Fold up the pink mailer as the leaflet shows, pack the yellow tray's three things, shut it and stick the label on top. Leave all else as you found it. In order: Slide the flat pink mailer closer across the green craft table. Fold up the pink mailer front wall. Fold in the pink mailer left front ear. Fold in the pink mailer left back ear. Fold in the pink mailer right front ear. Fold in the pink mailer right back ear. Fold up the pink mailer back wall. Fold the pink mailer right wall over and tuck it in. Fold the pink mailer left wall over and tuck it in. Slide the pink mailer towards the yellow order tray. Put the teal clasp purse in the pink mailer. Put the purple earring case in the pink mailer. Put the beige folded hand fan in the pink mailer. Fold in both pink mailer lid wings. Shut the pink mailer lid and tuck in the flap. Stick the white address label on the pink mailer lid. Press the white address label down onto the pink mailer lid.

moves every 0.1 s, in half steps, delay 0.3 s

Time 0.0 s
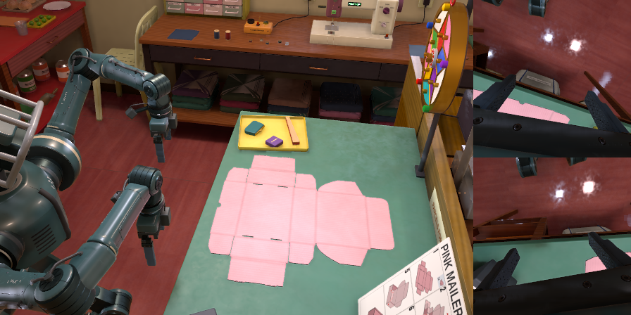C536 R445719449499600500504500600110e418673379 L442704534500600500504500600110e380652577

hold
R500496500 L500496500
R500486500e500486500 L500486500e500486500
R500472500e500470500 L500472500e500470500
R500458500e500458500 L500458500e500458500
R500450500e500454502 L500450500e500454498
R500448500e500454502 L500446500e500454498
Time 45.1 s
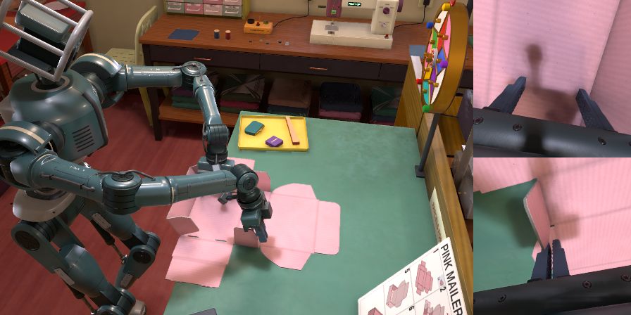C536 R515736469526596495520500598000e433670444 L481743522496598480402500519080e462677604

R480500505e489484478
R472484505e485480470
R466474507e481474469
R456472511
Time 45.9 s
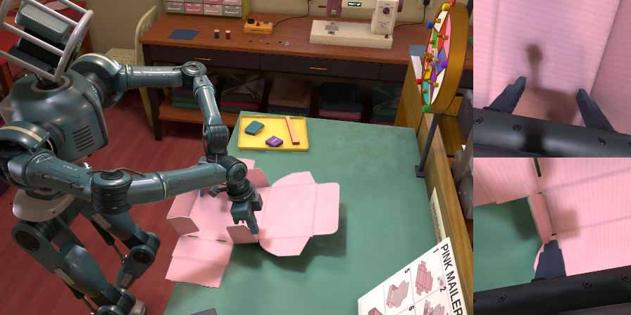C536 R507728471528596495520500598000e428661435 L481743522495598480402499519080e462677604

R440524512
R450532509
R460536507
R478532503
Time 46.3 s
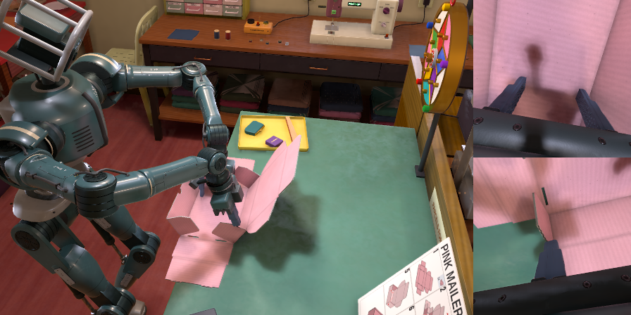C536 R493725474528596495519500598000e422658428 L481743522496598480402500519080e462677604

hold
R498520498
hold
L502534498498500498465
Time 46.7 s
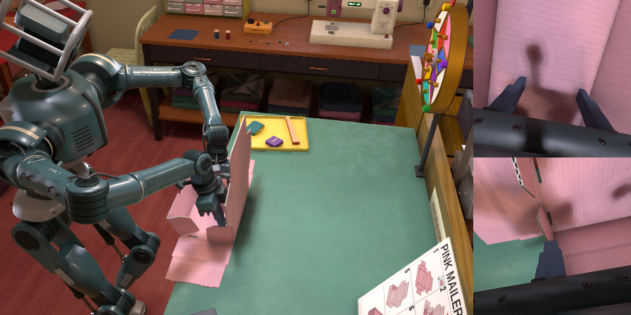C536 R487728476528596495519500598000e421659426 L481743522496598480402500519080e462677604

L492498494492500500500
L484464490484500502500
L486452496474500503500
L490470512470500503500
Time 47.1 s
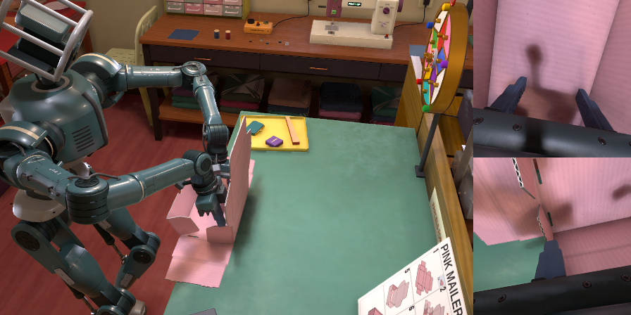C536 R486728476527596495519500598000e421659426 L480743522495598479402499519073e462677604

L493490520468502505500
L495494520466502507500
L495494520466500509500
L495498520470500507500
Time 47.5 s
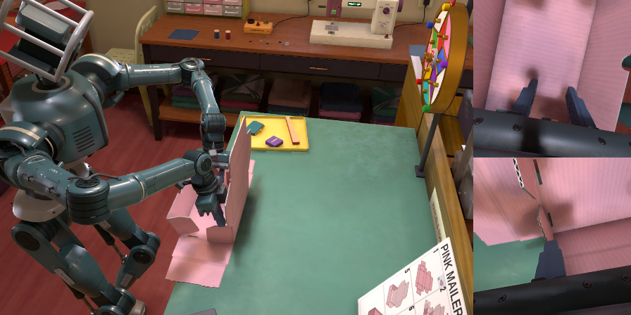C536 R486728476526596495519500598000e420659426 L477736523493592462402500519045e459677613

L496512510482500505500
L502528496494500502540
L516530484500500500540
L527526479500500500540
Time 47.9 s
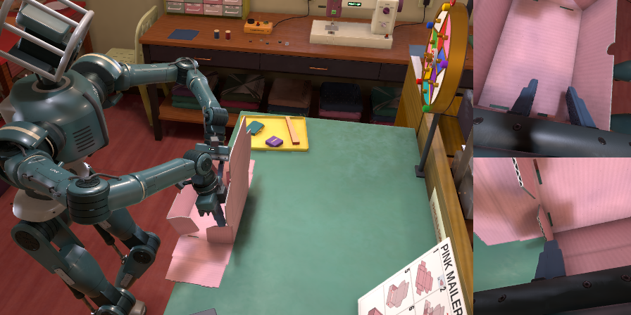C536 R486728476526596495519500598000e421659426 L476735528489580441402500519045e451684628

L531532481500502500532
L534534483500502500500
L528538489
L520542493
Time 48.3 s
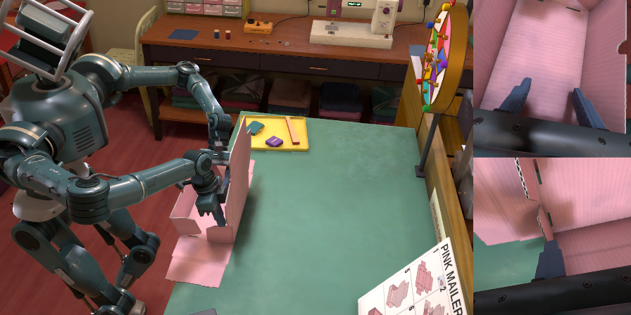C536 R486728476526596495519500598000e421659426 L480738525489580441402500519069e453686624

L510548498
L500556498
L494556498
hold
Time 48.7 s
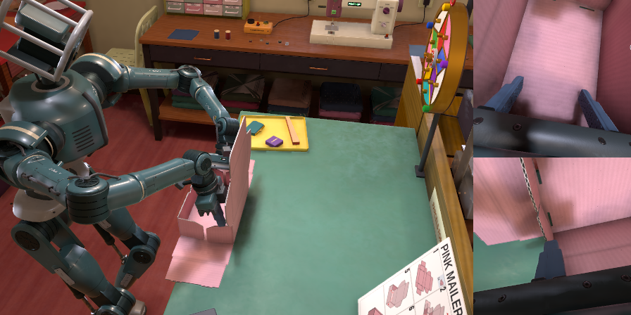C536 R486728476527596495519500598000e421659426 L486741523490580441402501518088e455688619

hold
R500498498500500504514
R496480494500500504540
R471480473504502494500
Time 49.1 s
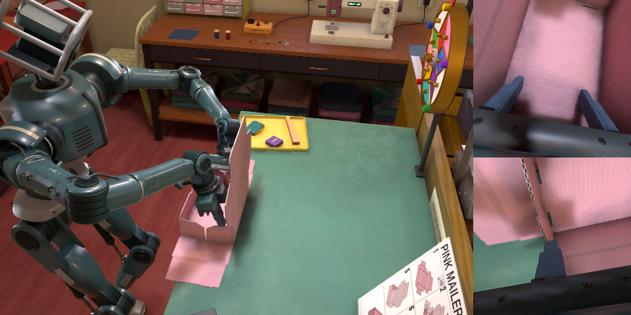C536 R486728476527596495519500598000e421659426 L486742523489580442402500518088e455688619

R443494452506502486500
R426508440507502482500e406504421
R424518444507502482500
R426532450505502482500
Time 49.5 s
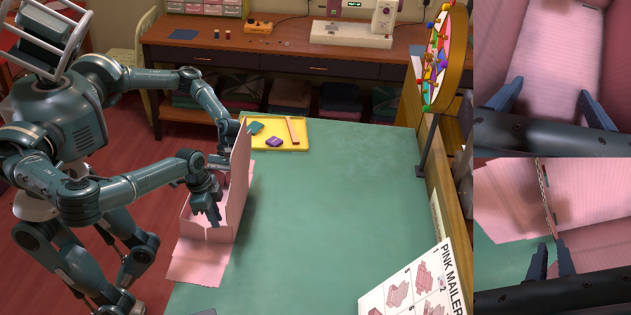C536 R481724472530595496520498598020e417657423 L486742523489580442402500519088e455688618

R427548456505502482500
R429554458505502482500
R429554458507502482500
R431556460507502482500
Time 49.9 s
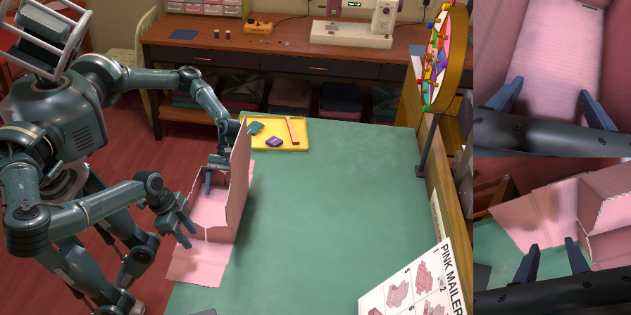C536 R464729461544590500520490597040e395661407 L486742523489580441402500519088e455688618

R437562462506502484500
R463578469504500488500
R491588476502500492500
R525572481500500496500
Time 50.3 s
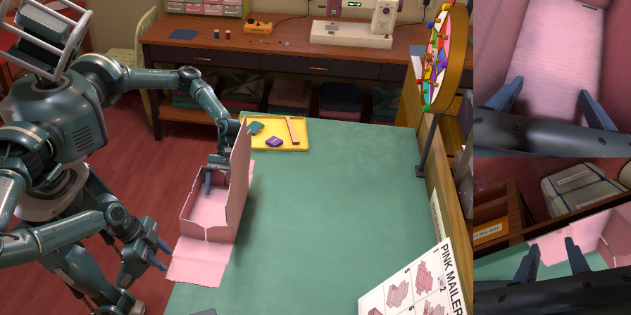C536 R446741451558582504520481596040e365672399 L486742523489580441402500519088e455688619

R548540487502500498500
R540494495516500498500
R518454501530500495500
R506430508536500495500
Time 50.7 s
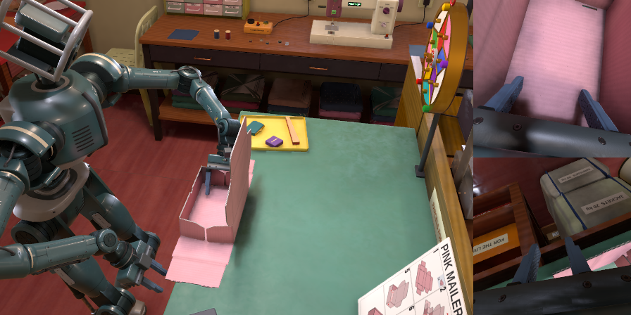C536 R449755447561579506519479596040e368675399 L486742523489580441402500519088e455688619

R508422516538498497500
R513416530538498497500
R517414542538498495500
R518424553538498495500
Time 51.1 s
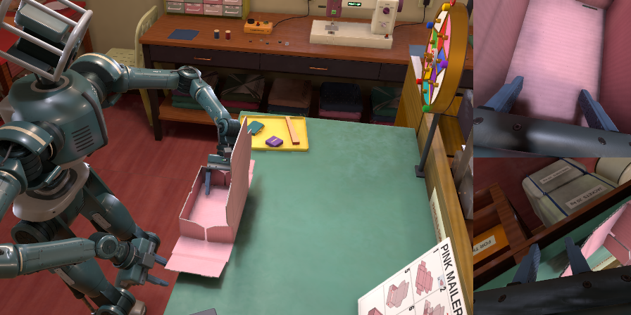C536 R450745449563574522518459589040e361673399 L486742523489580442402501519088e455688618

R518440557536498497500
R511466538522498499500
R508490514508498500500
hold
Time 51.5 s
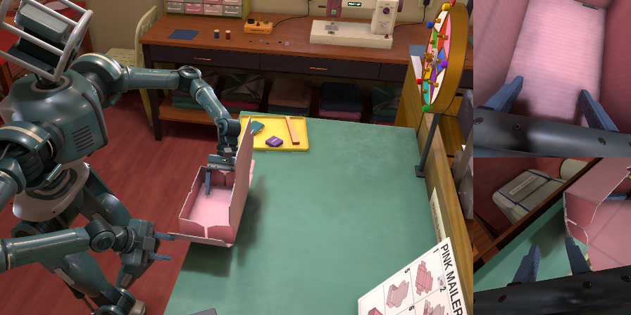C536 R453727460565562544515433573040e356671399 L486742523489581442402501519088e455688618

R504504500
R504504502502500500500
R510500514514496502500
R523496517524490505500
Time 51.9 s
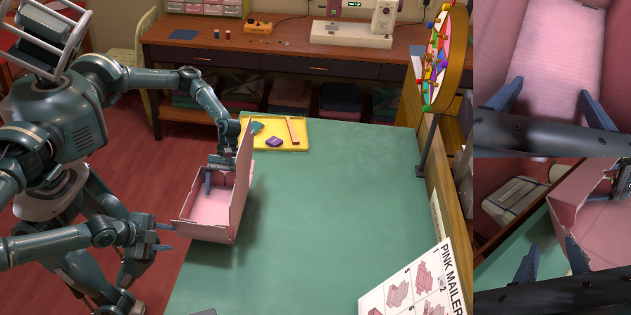C536 R453725461565560546514431571040e356671399 L486742523489581442402500519088e455688618

R558500498520486509500
R591502475510484512500
R603502473502482514500
R602498483498484514515
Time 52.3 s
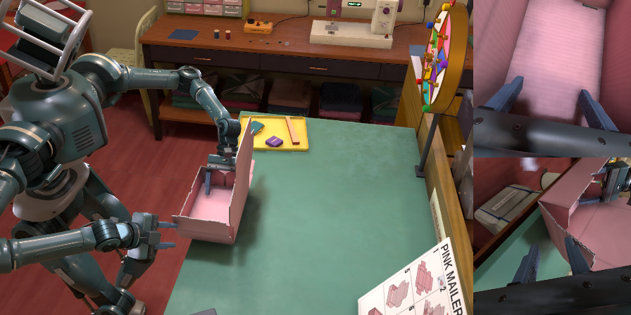C536 R456724463561556556513423563040e358671399 L486742523489581442402500519088e455688618

R583492516488490512500
R559490546478498509520
R540492565470502507500
R526498569468502507500
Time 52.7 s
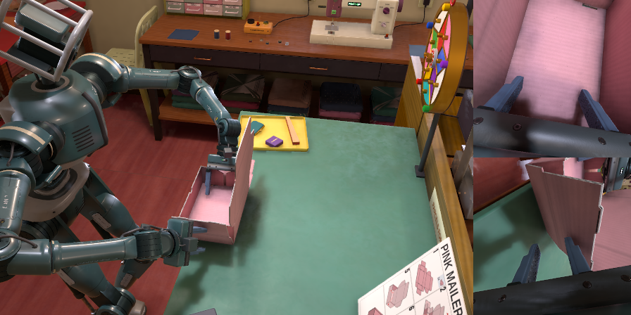C536 R476724459548561563512424564040e379672401 L486742523489581442402500519088e455688618

R524510563470502505500
R524522553474502505500e569458546
R519534539472502505500e563460548
R513540526466502505496e558462550
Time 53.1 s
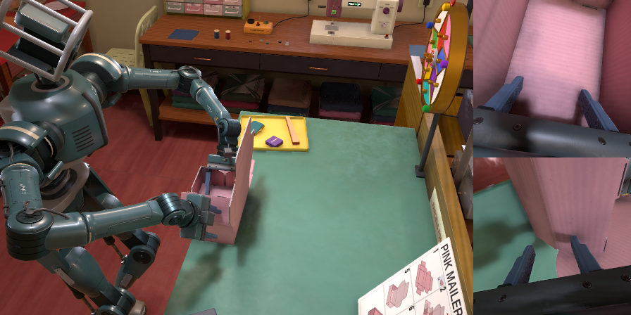C536 R484723474544577547516442580060e399660409 L486742522489581442402500519088e455688618

R508544512464502505500e552466550
R504544502462502505494e545478547
R504546498462502505500e543494543
R502548496464502509492e543512541
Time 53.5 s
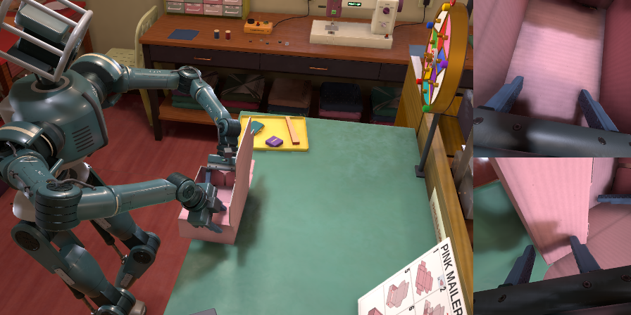C536 R486729480543586527518463591056e412652419 L486742522489581442402500519088e456688618

R502550494464500511500
R502552492464500509490
R502544484464500509500e535514543
R499532482470500509487e525522527 Le496518500
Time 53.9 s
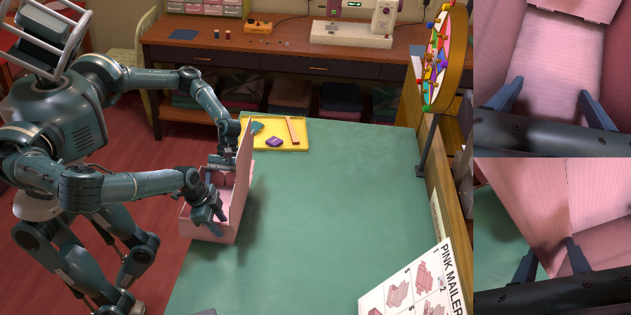C536 R486737480539592502519490598042e421652429 L486742522489581442402500519088e455688618

R497520478482500507500e510514510
R497516476486500504490e502506500
R497514478486502502490
R497510480490502498490
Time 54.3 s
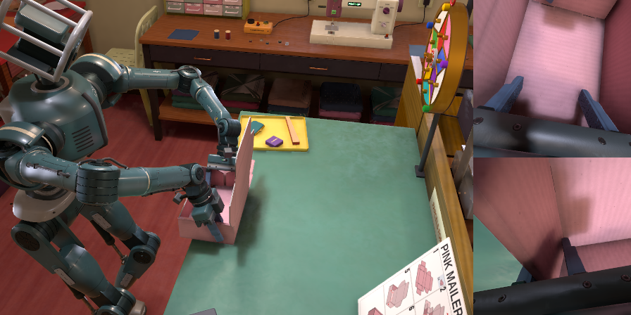C536 R485741478537592489519504598027e424654432 L486742522489581442402500519088e456687618

R499508482490504498490
R500510484486504500490
R500510486486502502500
hold
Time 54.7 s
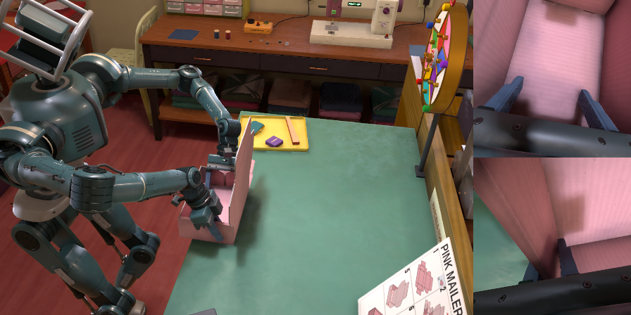C536 R485741477539592492519501598018e423655430 L486742522489581442402500520088e456687618

hold
R502510488486502502494
R502510488486502502504
hold
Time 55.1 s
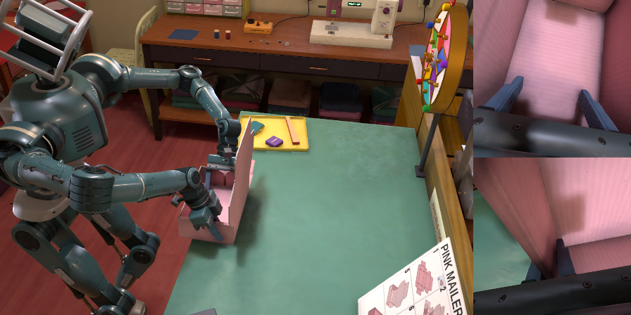C536 R485741477539591492519501598015e422655429 L486742522489581442402500520088e456687618

hold
hold
R502516496494500496500
R502522496496500492500
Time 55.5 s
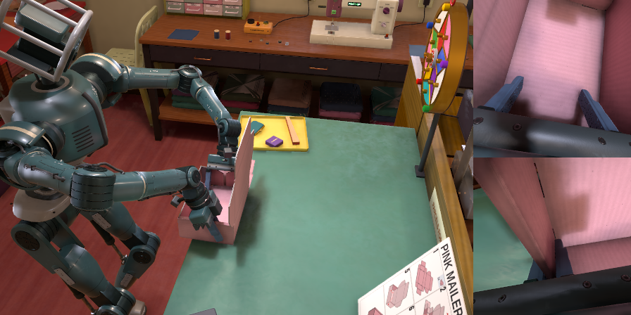C536 R485741476539591488519504598011e423654430 L486742522489581442402500520088e456687618

R502528494496502492500
R500534494496502492500
R500540494496500494500
R498544494496500496500
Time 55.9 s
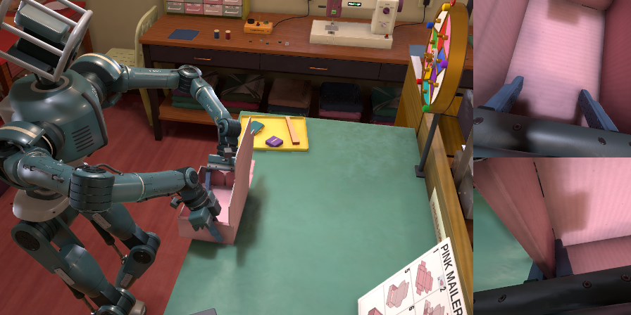C536 R485741476543589489519503598011e422655430 L486742522489581442402500520088e456687618

R498544494
R496546494494500500514e508528504
R496550492490500500500e512534508
R496556492486500500500
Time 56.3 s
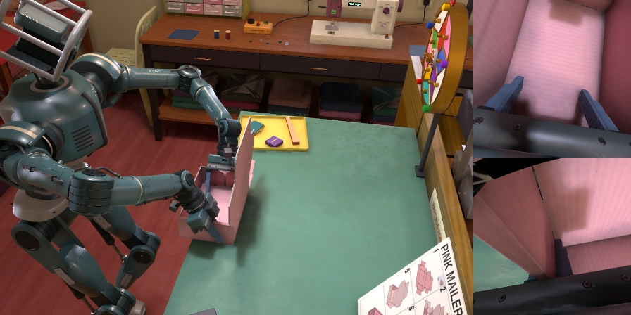C536 R485742476548587489519501598010e422656429 L486742522489581442402500520088e456687618

R498560492486500500500
R498564492486502500500
R508508498500500502500 L508506498500500502500
hold
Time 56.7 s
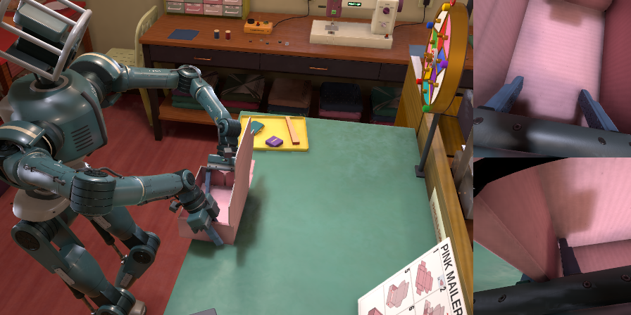C536 R485743475546588485519507598024e423657430 L486742522489581442402500520088e456687618

hold
L498512500
hold
R500510498498500498500
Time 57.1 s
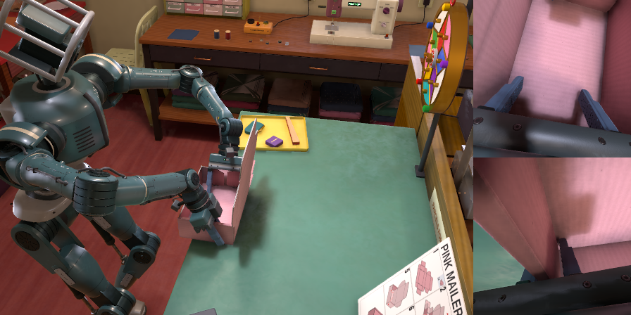C536 R486743475543589486518506598024e423657430 L487741522489581443402500519088e456686618

R498510498500500498506
R496506500502502496500
R492500502506502494500
R490496502508502492500
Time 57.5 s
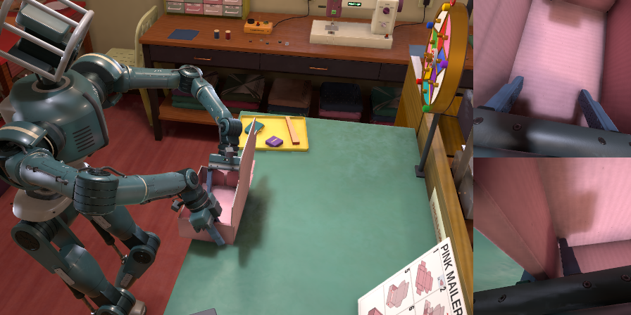C536 R486742475545588485518507598024e423657430 L487741522489581442402501519088e456686618

R492492502508502492500 L498512500
hold
R500500500502500498500
hold
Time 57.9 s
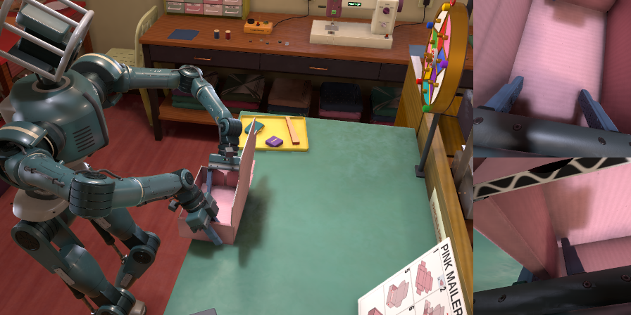C536 R484741476549586489520502598030e421657427 L487741522489581442402501519088e456686618

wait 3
R500502500
R498502498
hold
hold
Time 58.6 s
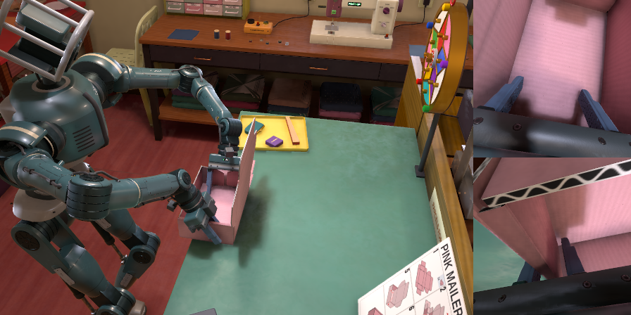C536 R484741476550586489520501598030e420657427 L487741522489581442402501519088e456686618

hold
R498456508502500508500 L496492498500500502460
R492414516502500514540 L492472498500500502460
R491402530504500516540 L488452502498500502460
R493418546505500518540 L488444508500502500461
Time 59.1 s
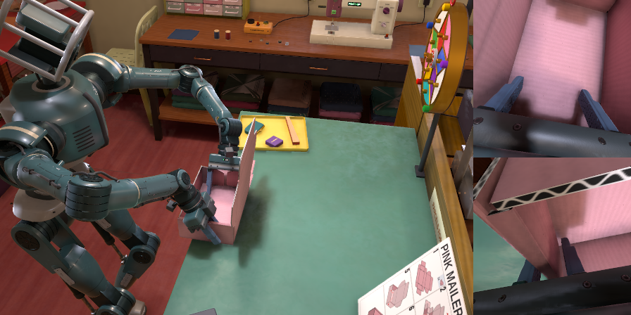C536 R484740476549587489520501598030e420655426 L487741522489581442402501519088e456686618

R500454572505500518540e530470551 L490446512504510492500
R503492592505500518540e548488573 L490450512509518482500
R502540576503500518500 L488452514511524478500
R501576546502500516500 L488454516511526476500
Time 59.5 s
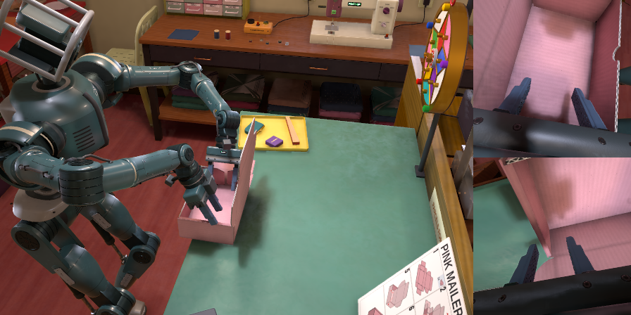C536 R483721483538592492520500598054e421645432 L485731523489581442402501521057e456681621

R498600516504500516500 L489458524513526474500
R498604502504498516500 L485464534513526474500
R498578498 L481482547511526476500
R500548500 L482498557511526476500
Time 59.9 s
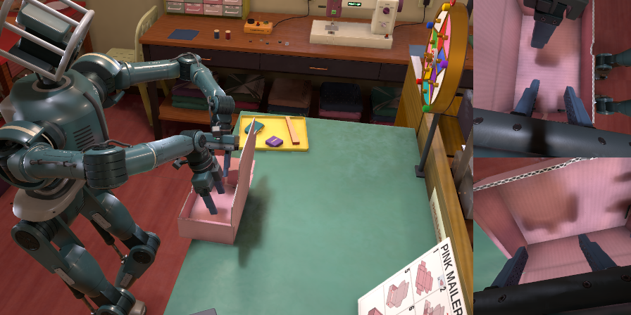C536 R483731497526596494520501598090e430653442 L482720527494587451409515538040e456673623

R500534500 L482506561513524476500
R500536498 L484508561513524474500
R500538498 L488510560511526476500
L488510560511526476500e461494547
